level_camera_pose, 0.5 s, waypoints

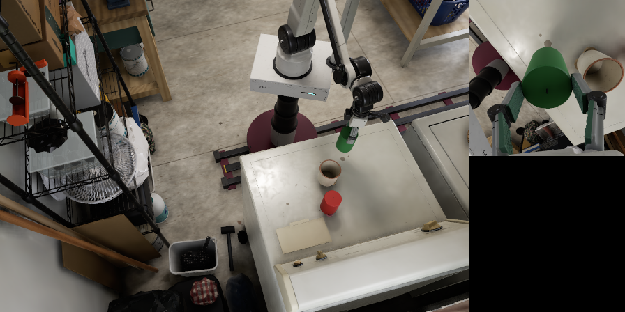R 406 1256 764, 0 100 1, -15 1 -99, 65. Base. Camera 2375, -4 88 47, 100 4 0
R601814441500600501485501401065 B500500500

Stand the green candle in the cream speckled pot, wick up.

R586807417499600500476500403056
